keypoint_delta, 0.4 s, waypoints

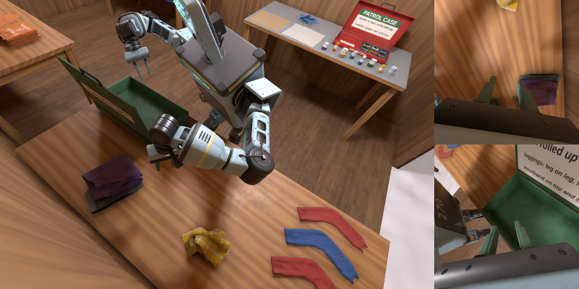R -285 676 886, 37 82 -45, -90 20 -39, 35. L -117 693 384, -6 100 -3, -92 -7 -39, 45. Base. Camera 941, 9 81 58, 99 -11 0

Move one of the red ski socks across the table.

R501500499499500501499500501 L500500499501500501501500501 B477557551
